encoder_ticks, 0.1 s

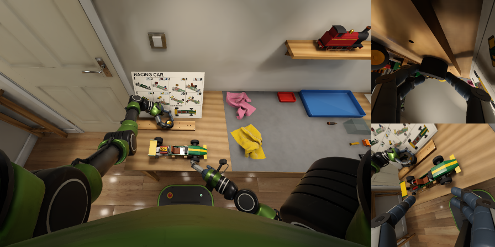R joints -42 -59 140 68 -13 88, 242 -68 991, 55 34 -76, -23 -81 -53, 69, tips 0 -44 145, 12 43 146, -12 42 146. L joints 8 30 40 62 -78 148, 545 103 847, -52 -67 -53, 84 -52 -16, 40, tips 0 29 144, 12 -32 147, -12 -23 145. Torso joints 697. Base. Head 0 62. Camera 97 -1 1684, 47 0 -88, 0 -100 0
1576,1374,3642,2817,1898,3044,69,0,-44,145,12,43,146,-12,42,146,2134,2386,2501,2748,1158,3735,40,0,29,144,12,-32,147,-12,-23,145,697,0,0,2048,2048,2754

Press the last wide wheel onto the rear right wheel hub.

1565,1373,3642,2801,1908,3062,70,0,-44,145,12,43,146,-12,43,146,2134,2367,2550,2742,1145,3754,17,0,-5,130,12,0,136,-12,-3,137,697,0,0,2048,2047,2754
